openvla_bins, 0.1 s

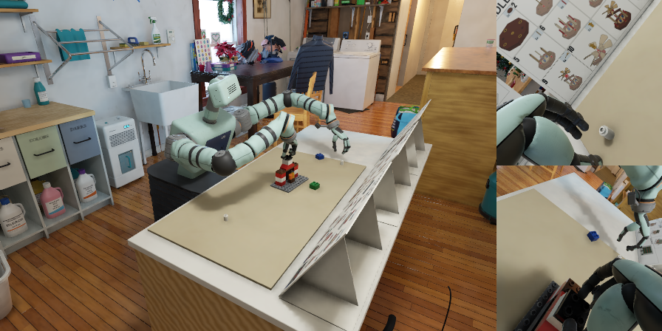R 170 -31 1356, -14 90 41, 68 -22 70, 17, tips 14 16 91, 15 56 92, 5 37 55. L 449 -74 1552, 2 91 41, -75 -26 61, 30, tips 13 -18 105, 20 -61 105, 5 -61 106. Base. Camera 1459, -2 -91 -41

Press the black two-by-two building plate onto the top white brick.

128 128 128 128 128 128 9 128 128 128 128 128 128 128 129 127 128 128 128 128 128 128 96 128 128 128 128 128 128 128 128 128 128 128 128
